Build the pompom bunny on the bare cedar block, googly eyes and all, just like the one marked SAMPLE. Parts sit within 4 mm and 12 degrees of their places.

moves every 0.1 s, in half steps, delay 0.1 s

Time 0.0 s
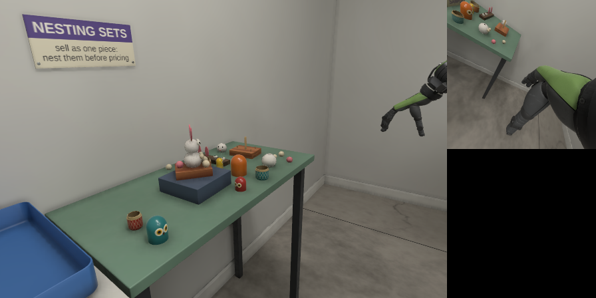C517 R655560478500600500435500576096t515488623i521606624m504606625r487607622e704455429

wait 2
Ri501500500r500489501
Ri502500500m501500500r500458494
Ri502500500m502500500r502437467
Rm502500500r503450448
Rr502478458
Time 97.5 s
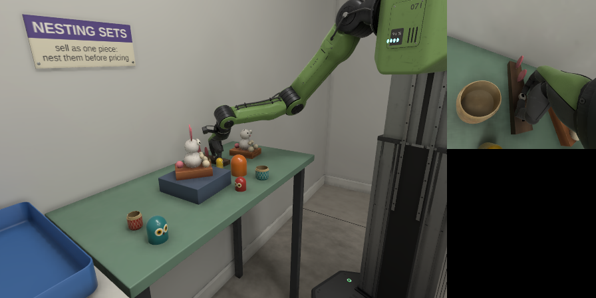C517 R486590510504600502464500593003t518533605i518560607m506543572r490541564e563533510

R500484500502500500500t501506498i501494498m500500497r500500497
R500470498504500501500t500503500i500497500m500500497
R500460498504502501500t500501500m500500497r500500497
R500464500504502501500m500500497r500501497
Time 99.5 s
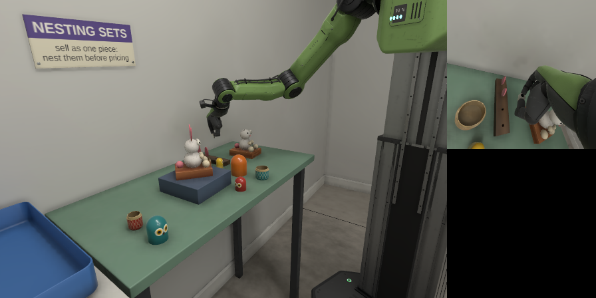C517 R486564510504600506466496594003t518534606i518560608m506544565r490542558e562517512

R502456500e500456500
R502454500e500456502
R500458500e502458500
R500470500e502460498
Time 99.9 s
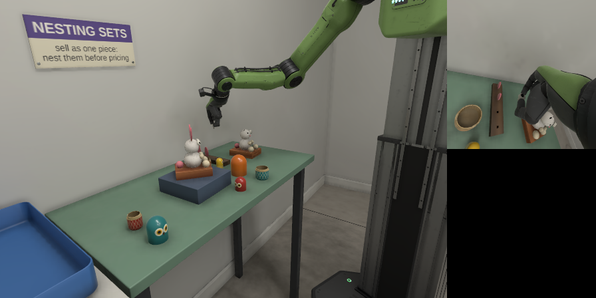C517 R486554510504600506466496594003t518534606i518560608m506544565r490542558e562507512

R500486500e502478498
hold
hold
hold
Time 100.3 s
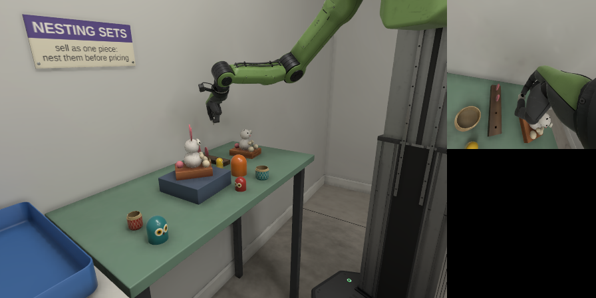C517 R486552510504600505466496594003t518534606i518560608m506544565r490542558e562502512

hold
hold
B500500507
B500500523
B500500541
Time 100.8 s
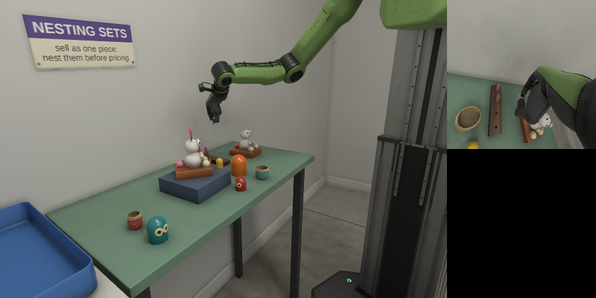C517 R486552509504600505465496594003t518534606i518560608m506544565r490542558e562502512

R499498496 B500500552
R500498494 B500500552
B500500543
B500500526
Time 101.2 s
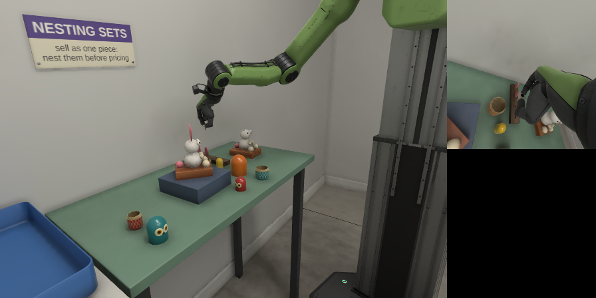C517 R478551486503600506452496588003t518534606i518560608m506544565r490542558e553502500

R502500505
Rt500501500i501496498
hold
hold
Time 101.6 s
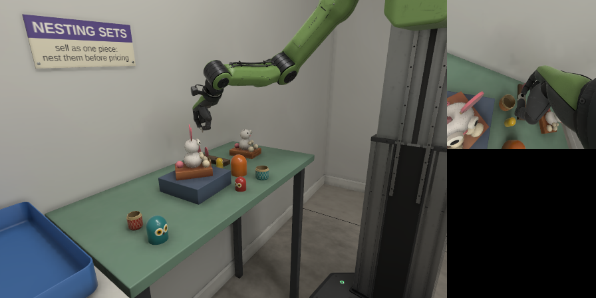C517 R477551479503600506448496585003t518533606i518559608m506544565r490542558e551502496

hold
R506500502503494497500
R512502509507484494500
R521506519510472491500
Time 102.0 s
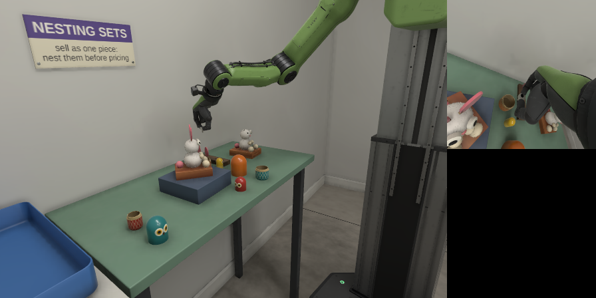C517 R477552479504600507447496585004t518533607i519559607m506544565r490542558e551502496

R527508523516462487500
R536510529520452482500
R540510530523444479500
R543512532526442478500
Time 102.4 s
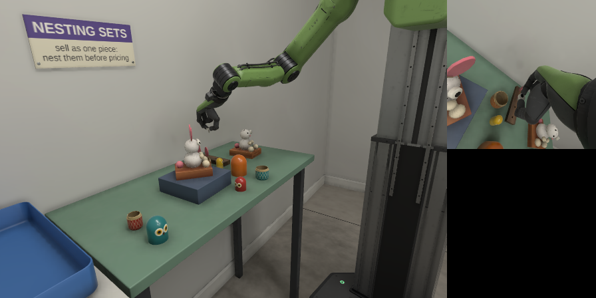C517 R483553485509597520425493566004t518533607i519559607m506544565r490542558e557501505

R545512533526440476500
R546514531526440476500
R544514530527440474500
R544514530527440474500
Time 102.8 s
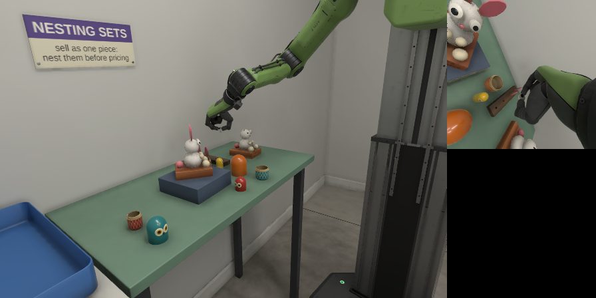C517 R493555493511589545403499525004t518533607i519559607m506544565r490542558e564497517

R546514531527440474500
R546514531527442474500
R546514531527442474500
R546514531528442472500
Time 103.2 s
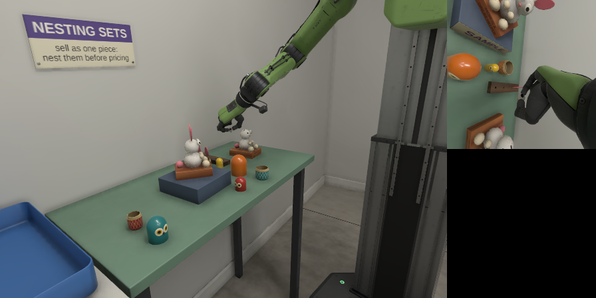C517 R503558501501575566403518481004t518533607i519559607m506544565r490542558e569489528

R548514531528442472500
R548516531528442472500
R547516533528442472500
R546514535526444472500
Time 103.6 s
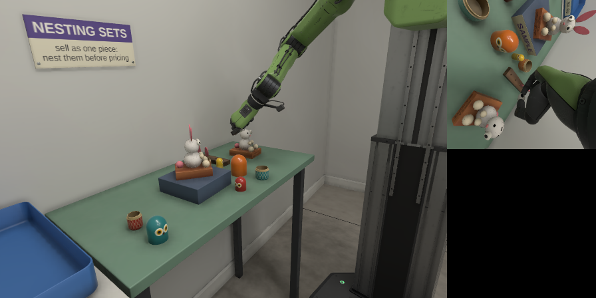C517 R512560509482561577426544449004t518533607i519559607m506544565r490542558e571479536

R546514535525448473500t500503498
R542514531522452476500i500498499
R536512529517458479500
R523512530513470484500
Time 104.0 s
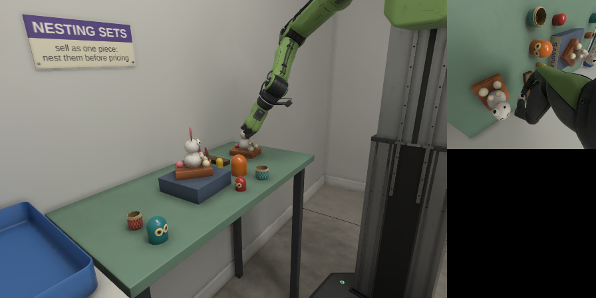C517 R520562516462552577462566436004t517533606i518559607m506544565r490542558e571469541

R509514531508482490500t500502499
R500512528504492495500
R496510520
R496506509
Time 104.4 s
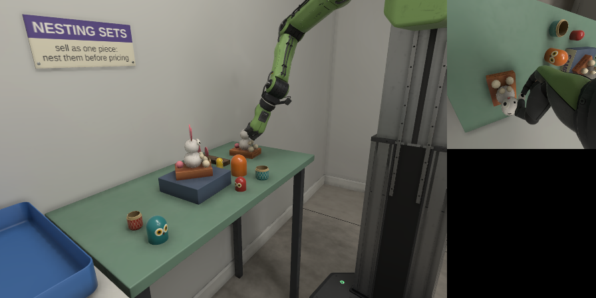C517 R522565522453550573478574436003t517533606i518559607m506544565r490542558e570465542

hold
hold
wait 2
R499500502
R497502503501504503500
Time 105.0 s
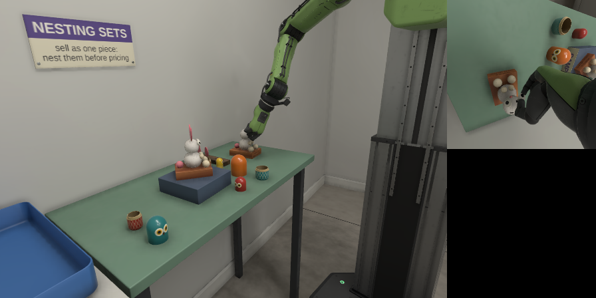C517 R522566523454550573478573436003t517533606i518559607m506544565r490542558e570465542

R494502504503504503500
R496502505
R496502505
R497504507
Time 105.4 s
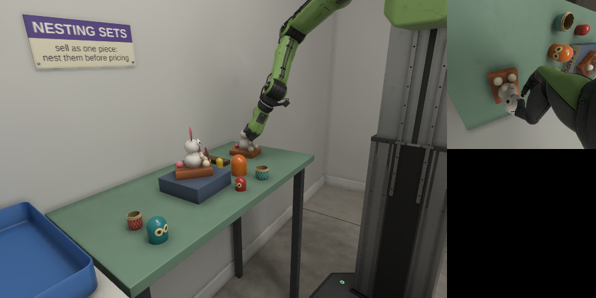C517 R521566525454548575476574437003t517533606i518559607m506544565r490542558e572467542

R498504506
hold
R500500500
hold
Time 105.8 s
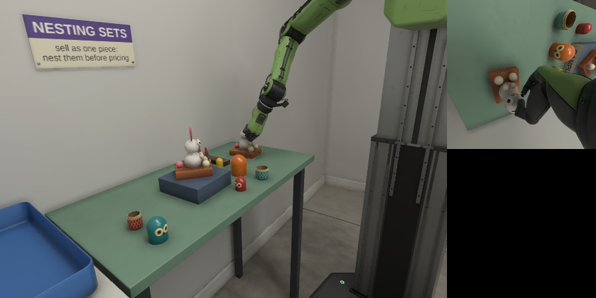C517 R520567525454548575476574437003t517533606i518559607m506544565r490542558e572467542

hold
R499500502
R499502504
R498502506
R498504506
R498502506
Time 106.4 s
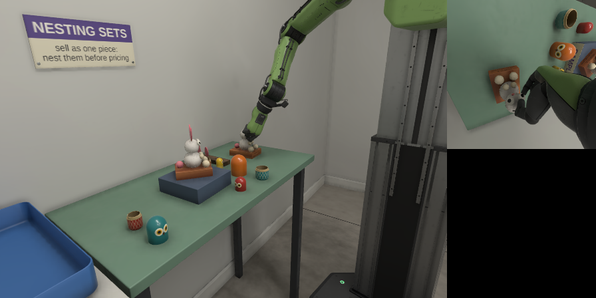C517 R520567526454548575476574437003t517533606i518559607m506544565r490542558e572467542

hold
R500500500
hold
hold
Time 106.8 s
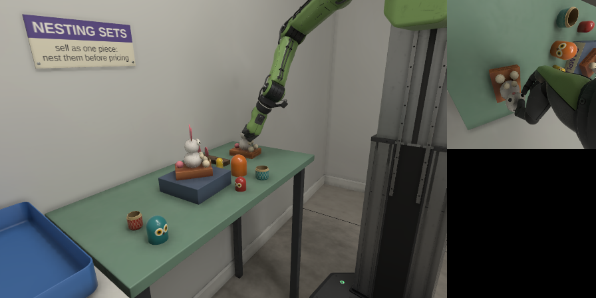C517 R520568527454548575476574437003t517533606i518559607m506544565r490542558e572467542

hold
Rt500501500i500499500
Rt500499500i500501500
Rt500498500i500502500
Rt500497501i500503500
